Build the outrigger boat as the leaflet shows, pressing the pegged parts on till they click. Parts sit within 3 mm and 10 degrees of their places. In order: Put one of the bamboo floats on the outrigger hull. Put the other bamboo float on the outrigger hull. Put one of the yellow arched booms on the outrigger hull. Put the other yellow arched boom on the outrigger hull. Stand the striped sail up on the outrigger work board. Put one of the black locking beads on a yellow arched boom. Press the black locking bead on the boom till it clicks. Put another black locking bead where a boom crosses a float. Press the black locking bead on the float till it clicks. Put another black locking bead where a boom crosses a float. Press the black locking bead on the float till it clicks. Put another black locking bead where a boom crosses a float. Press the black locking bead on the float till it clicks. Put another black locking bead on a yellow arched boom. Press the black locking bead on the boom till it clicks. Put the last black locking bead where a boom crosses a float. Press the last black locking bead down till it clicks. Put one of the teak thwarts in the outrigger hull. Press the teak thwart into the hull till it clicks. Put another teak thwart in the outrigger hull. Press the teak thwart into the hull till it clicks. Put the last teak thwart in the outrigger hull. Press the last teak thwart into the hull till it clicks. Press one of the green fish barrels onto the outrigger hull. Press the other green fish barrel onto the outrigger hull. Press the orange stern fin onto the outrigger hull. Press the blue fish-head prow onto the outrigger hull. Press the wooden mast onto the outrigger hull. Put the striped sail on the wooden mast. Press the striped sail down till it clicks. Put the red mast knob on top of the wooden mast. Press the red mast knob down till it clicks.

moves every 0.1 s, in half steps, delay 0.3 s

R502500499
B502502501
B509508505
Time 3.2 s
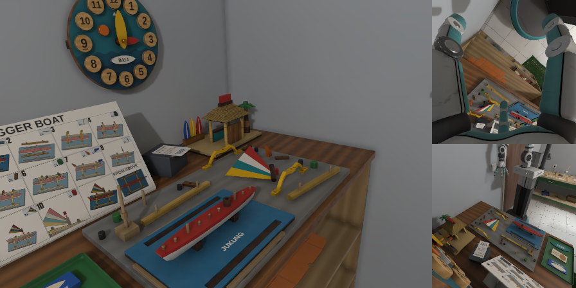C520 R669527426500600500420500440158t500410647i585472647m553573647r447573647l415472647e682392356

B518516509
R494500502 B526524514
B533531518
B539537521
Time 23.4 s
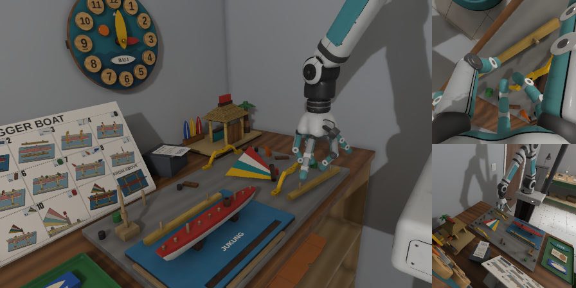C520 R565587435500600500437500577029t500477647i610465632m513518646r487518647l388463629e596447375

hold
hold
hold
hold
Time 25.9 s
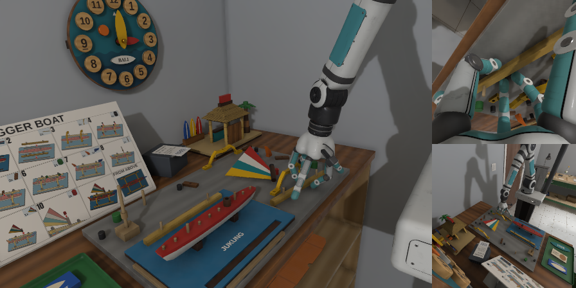C520 R559599434487599511438484577026t500479646i612464630m512517647r488517646l388464630e592450382

Rt500504500m497496500r503496500
Rt500504500m497496500r503496500
Rt500499500m500499500r503496500
Rt500502498m498497498r501498498
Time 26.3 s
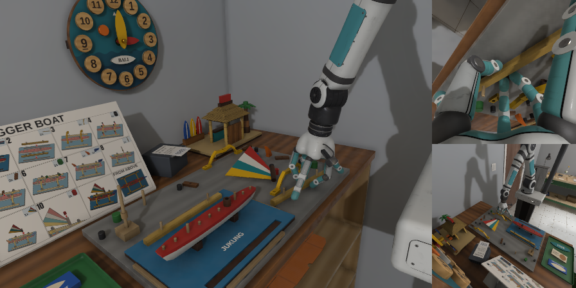C520 R559599434487599511438483577019t500483646i611464631m510514646r490514647l388464630e592450382

Rt500506496i498501502m497495496r502496496l502500501
Ri494502505l506502505
Rt500507497i492503507l508502506
Rl506502505
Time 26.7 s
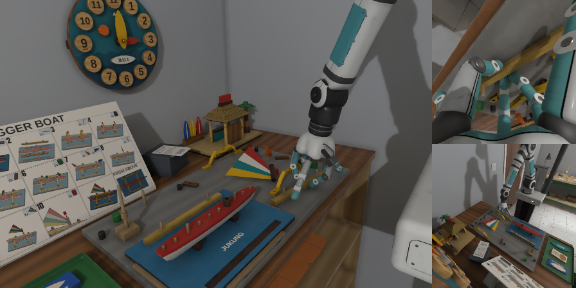C520 R559599435487598511438483577016t500483646i612464630m509512647r492512647l388464630e592450382

Ri494502505m499496498r501496499l503501502
Ri494502504
Ri501499499l498500499
Ri501499499r501496498l498500499
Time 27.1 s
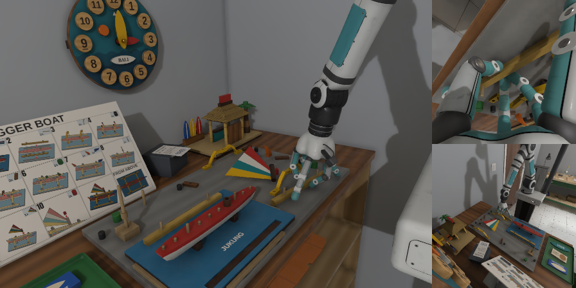C520 R559599435487598511438483577014t500484646i605466636m508512646r492512645l399467639e592450382

Ri501499499
Ri502500499l499499499
Rl499499499
hold
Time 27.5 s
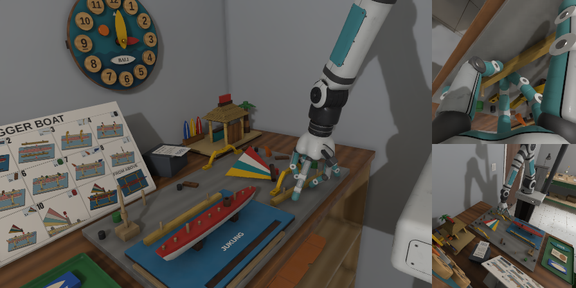C520 R559599435487598511438483577014t500484646i603466637m508512646r492512646l397467638e592450382

Ri501499499
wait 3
R502490499
R500476497
R494458489
R486446478500498500500
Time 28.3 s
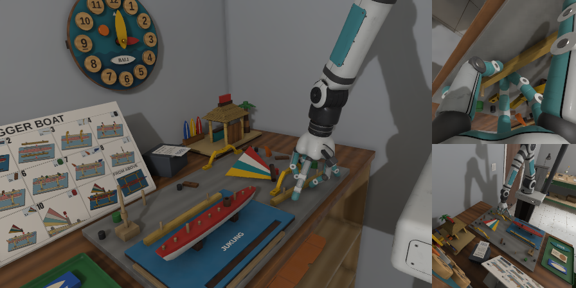C520 R559599435487598511438483577014t500484646i605465636m508512646r492512646l398467639e592450382

R468454454500496500500
R451472429500494500500
R442488416500494500500
R439496416498494501500
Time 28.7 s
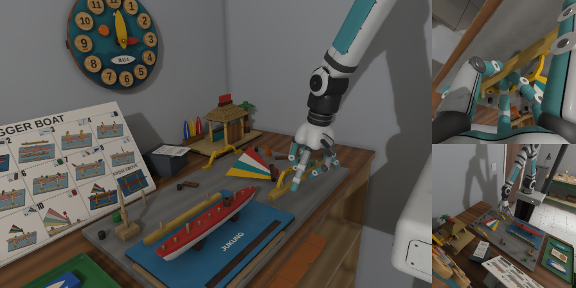C520 R557590431487598512437483576014t500484646i605465636m508512646r492512646l398467639e595447374

R439500416498492501500
R439500413498492501500
R439500413498492501500
R439498413498492501500
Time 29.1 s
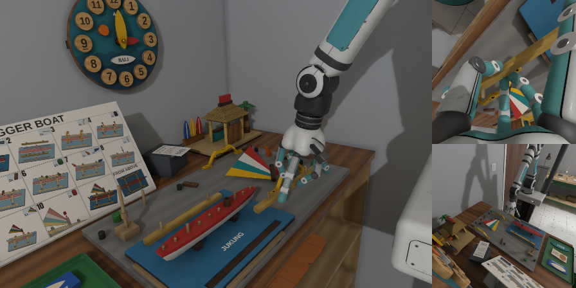C520 R543587413487598511434483573014t500484646i605465636m508512646r492512646l398467639e596444364

R438498414498494501500
R439500416498494501500
R443502418498494501500
R447504423498494501500
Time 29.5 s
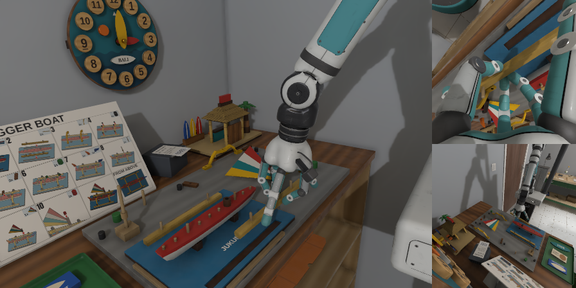C520 R530587394486599510430483569014t500484646i605465636m508512646r492512646l398467639e593444360

R459514443
R475522466497498502500
R489514486
hold
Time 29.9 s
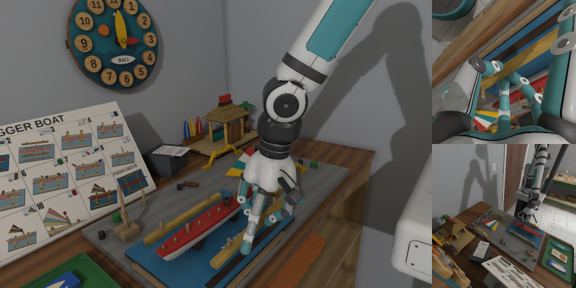C520 R517588377486598510427483566014t500484646i605465636m508512646r492512646l398467639e587445356

hold
hold
R502508503498498501500
R502514503497496502500
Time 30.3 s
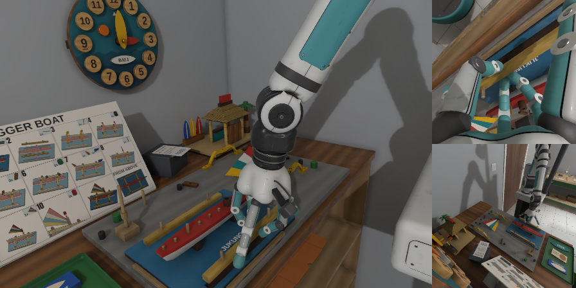C520 R515591374485598509427483566014t500484646i605465636m508512646r492512646l398467639e582447356

R502518503
R504518502498498501500
R502510499
R499502496
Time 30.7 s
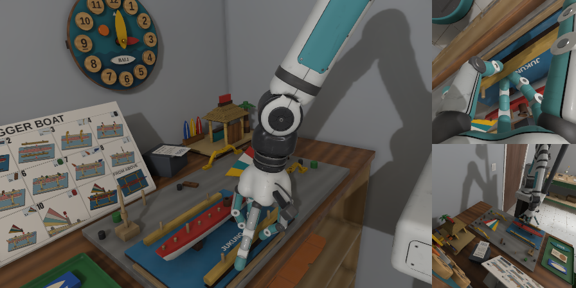C520 R515593374484598507426483565014t500484646i605465636m508512646r492512646l398467639e581447357

R500502497497500502500
R503504500495500504500
hold
hold
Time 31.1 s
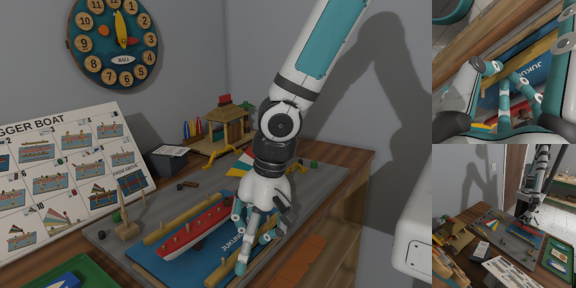C520 R515596374484598506425483564014t500484646i605465636m508512646r492512646l398467639e579448357

hold
Rt500503499i501500499m500498499r501498499l499500499
Rt500499500i500499500m500499500r500499500l499500500
Ri500500501m500501500r500501500
Rt500499500m501501500r499501500
R503500500t500499500
